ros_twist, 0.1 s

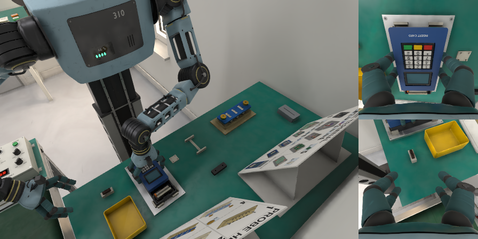R 252 -342 75, 26 62 -74, 92 -39 0, 78, tips 19 -47 131, 19 47 131, -19 47 131, -19 -47 131. L 310 -72 41, 1 0 -100, 1 100 0, 79, tips 19 47 131, 19 -48 131, -19 -48 131, -19 48 131. Base. Camera 726 -189 741, -57 37 -73, 60 80 -6

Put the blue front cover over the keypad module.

right_twist: {linear: {x: 0.000, y: 0.000, z: 0.000}, angular: {x: 0.00, y: 0.00, z: 0.00}}
right_gripper: {position: 0.078}
right_thumb: {thumb_x: 0.000, thumb_y: 0.000, thumb_z: 0.000}
right_index: {index_x: 0.000, index_y: 0.000, index_z: 0.000}
right_middle: {middle_x: 0.000, middle_y: 0.000, middle_z: 0.000}
right_ring: {ring_x: 0.000, ring_y: 0.000, ring_z: 0.000}
left_twist: {linear: {x: -0.002, y: 0.004, z: -0.018}, angular: {x: 0.00, y: 0.00, z: 0.00}}
left_gripper: {position: 0.064}
left_thumb: {thumb_x: 0.000, thumb_y: 0.020, thumb_z: -0.001}
left_index: {index_x: 0.000, index_y: -0.020, index_z: 0.000}
left_middle: {middle_x: 0.000, middle_y: -0.020, middle_z: 0.000}
left_ring: {ring_x: 0.000, ring_y: 0.020, ring_z: 0.000}
cmd_vel: {linear: {x: 0.000, y: 0.000}, angular: {z: 0.00}}
